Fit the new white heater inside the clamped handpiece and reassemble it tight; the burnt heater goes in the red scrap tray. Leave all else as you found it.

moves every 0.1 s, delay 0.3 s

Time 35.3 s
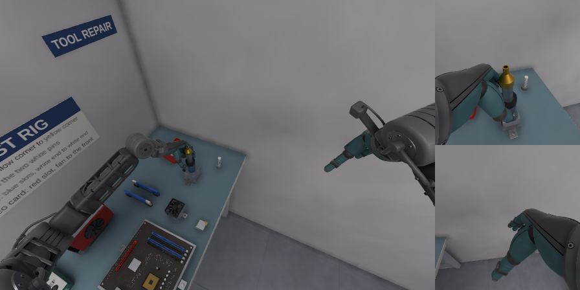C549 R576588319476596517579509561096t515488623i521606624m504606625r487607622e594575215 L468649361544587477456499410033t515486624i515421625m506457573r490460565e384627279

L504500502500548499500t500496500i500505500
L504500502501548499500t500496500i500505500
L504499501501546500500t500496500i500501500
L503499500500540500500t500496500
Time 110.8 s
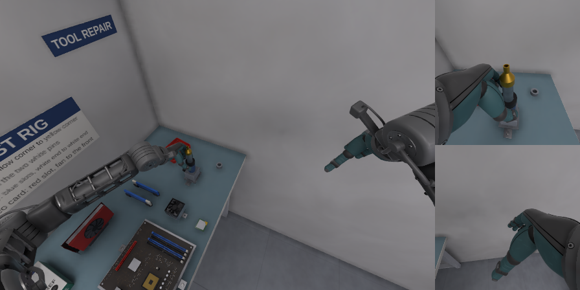C549 R576588319476596517579509561096t515488623i521606624m504606625r487607622e594575215 L468649361549587502505499400030t516484624i515421625m506457573r490460565e373616279

L505499497500446500500t500497500i500505500
L506499497500456501500t500501500i500505500e563517514
Lt500498500i500503500
L499501501499507501500t500494499i501508498m500500498r500500499
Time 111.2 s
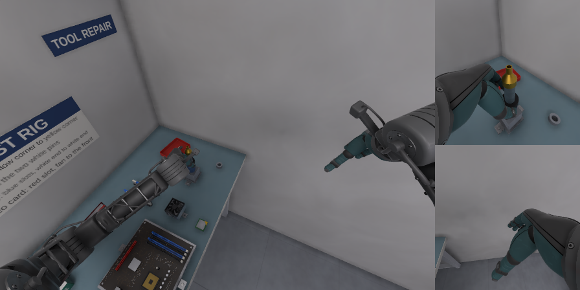C549 R576588319476596517579509561096t515488623i521606624m504606625r487607622e594575215 L468649361531586540580499440023t515480624i515427626m506457574r490460566e403639277

L496502502499533501500t500488498i501513497m501500497r500500497
L496501503500550501500t500490498m501500497e431475490
L497501503500556501500t500488498i501511498m500500497r500500497e427463493
L498501503499555500500m500500497r500500497
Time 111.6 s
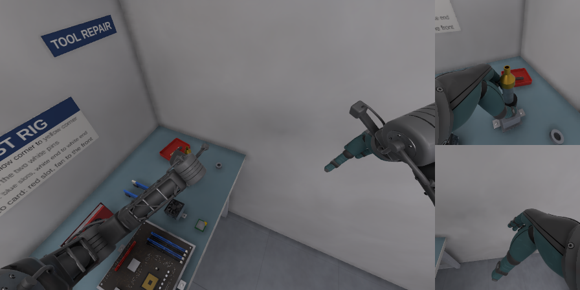C549 R576588319476596517579509561096t515488623i521606624m504606625r487607622e594575215 L468649361531587539579500438021t516478624i515428625m506457572r490460565e402638277

L500501503499551500500m500500497
L501501502500544500500m500500497r500500497
L501501502500539499500
L501501502499536499500t499490498i502513498m500500497r500499497
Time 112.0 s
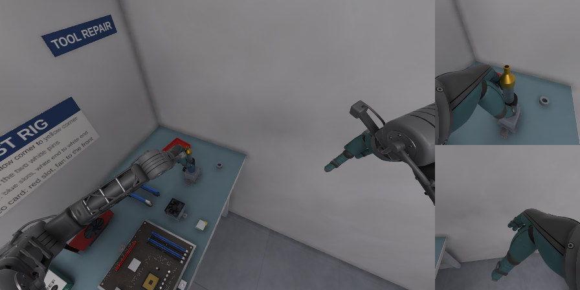C549 R576588319476596517579509561096t515488623i521606624m504606625r487607622e594575215 L468649361548587509520499402020t517477624i515428625m506457569r490460561e381626276

L501501502499535500500
L501501503499534500500e511492521
L501501502499534499500m500499498r500499499
L502501501500535499500
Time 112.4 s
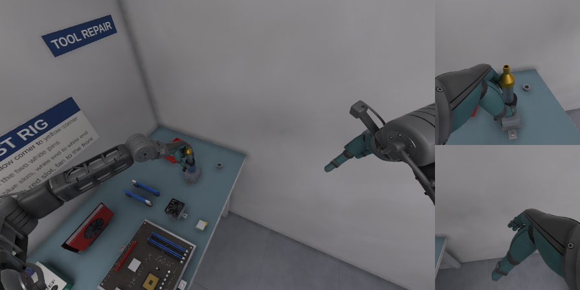C549 R576588319476596517579509561096t515488623i521606624m504606625r487607622e594575215 L468649362546587482464499407020t516477624i515428625m506457566r490459558e370607284

L502501501500535500500
L502501501500530500500i501512497m500499499r499499499
L502501500500517500500
hold
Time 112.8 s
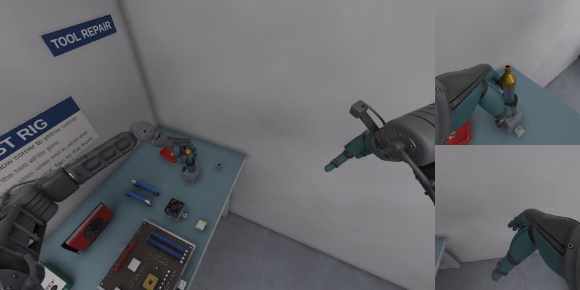C549 R576588319476596517579508561096t515488623i521606624m504606625r487607622e594575215 L468649362532587461423500436021t516478624i516428626m506456563r490458557e378607293

hold
hold
L499501499500486500500t500492499i501507499
L498501498500473500500t500498500i500502500
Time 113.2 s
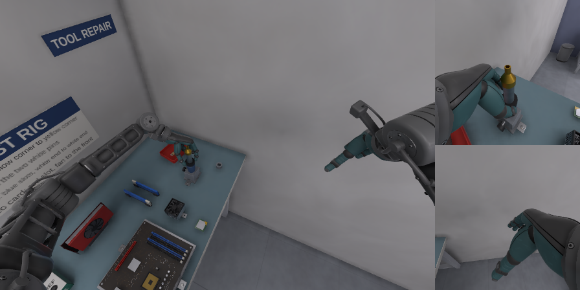C549 R576588319476596517579509561096t515488623i521606624m504606625r487607622e594575215 L468649362523586455412500453021t516478624i515429625m506455563r489457556e387610299

L497501496500467500500t500501500i500498500
L498501496500466500500t501504500i500496500e468481479
L499500496501465500500t501507500i500494500m500500501r500500501e477493478
L500499497501465500500t500507500i500492500m500501505r500501505e486505479
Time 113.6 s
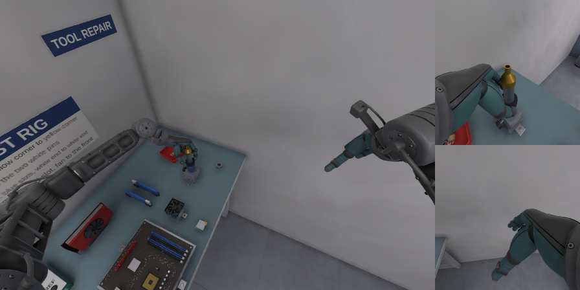C549 R576588319476596517579509561096t515488623i521606624m504606625r487607622e594575215 L468649362535587465431499428023t515479625i515427625m506455563r489457556e377606293

L500499497500466499500i499495500m500500506r501503506
L500498498500466499500m500500506r501502507
L500499498501464500500t499493500i499505500m500501507r501501506
L500500497501458500500t499494500i500505500m500501506r500500504
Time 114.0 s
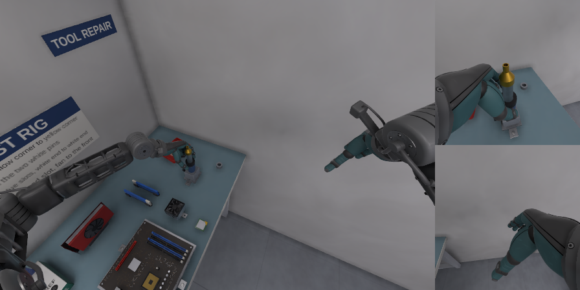C549 R576588319476596517579509561096t515488623i521606624m504606625r487607622e594575215 L468649361548587486474499403034t516486625i515419625m506456567r490459560e370607284

L501500497500453500500t500494500i501505500
L503500497500447500500t500495500i501505500
L504499498500443500500i500505500
L505499497500447500500t500496500i500505500
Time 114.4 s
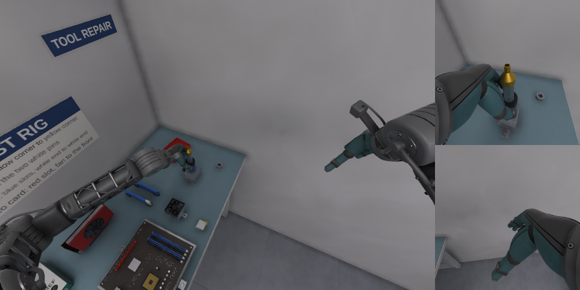C549 R576588319476596517579509561096t515488623i521606624m504606625r487607622e594575215 L468649361548587512525499403026t515481625i515423625m506457574r490460566e375619278

L505499497500457501500t501500500i500505500e562517513
L503500499500480501500t501495499m500500499
L500501501500507501500t501491498i501510498m500500497r500500498
L497502501499529501500t501486497i502514497r500500497
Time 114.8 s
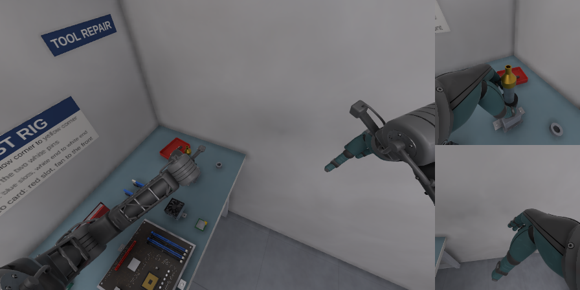C549 R576588319477596517579508561096t515488623i521606624m504606625r487607622e594575215 L468649361527586542585499448022t515478625i515426626m506457574r490460566e402637278

L496501502499543501500m500500497e440478492
L497500503500550501500t500486497i502514497m500500497r500500497e433466493
L498500503500552500500m500500497r500500497
L499500503500546500500m500500497
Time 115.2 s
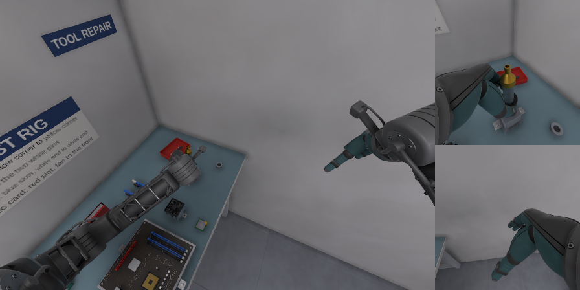C549 R576588319476596517579509561096t515488623i521606624m504606625r487607622e594575215 L468649361533587537575500434020t516477624i515428626m506456572r490460564e402637279

L500500503500537500500t499486497i501514497m500500497r500500497
L501500502500523499500
L500500500500510499500m500500497r500499497
hold
